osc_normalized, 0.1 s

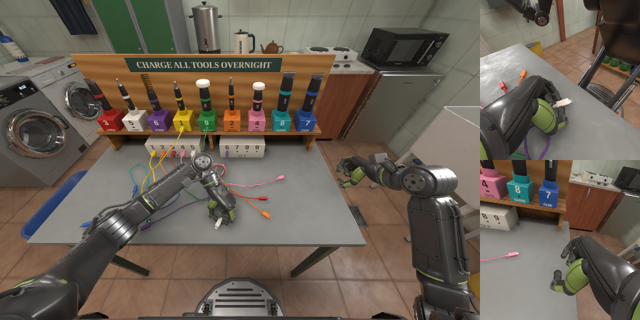R 448 -338 114, 17 43 -89, 96 -28 5, 17, tips 17 25 107, 17 69 107, 6 44 74, -10 40 66, -21 39 60. L 335 69 -4, -45 15 -88, 37 93 -4, 3, tips 19 -33 106, 19 -58 108, 6 -44 74, -10 -40 65, -22 -39 59. Base. Head 0 46. Camera 102 -1 556, 70 0 -72, 0 -100 0

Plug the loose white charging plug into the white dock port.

[0.000, 0.000, 0.000, 0.000, 0.000, 0.000, 0.64, 0.000, 0.000, 0.000, 0.000, 0.000, 0.000, 0.000, 0.000, 0.000, 0.000, 0.000, 0.000, 0.000, 0.000, 0.000, 0.000, -0.001, 0.021, 0.009, 0.020, -0.001, 1.00, 0.006, -0.025, -0.026, 0.007, 0.021, -0.029, 0.000, 0.000, -0.009, 0.000, 0.000, -0.008, 0.003, -0.003, -0.008, 0.000, 0.000, 0.000, 0.000, 0.000]
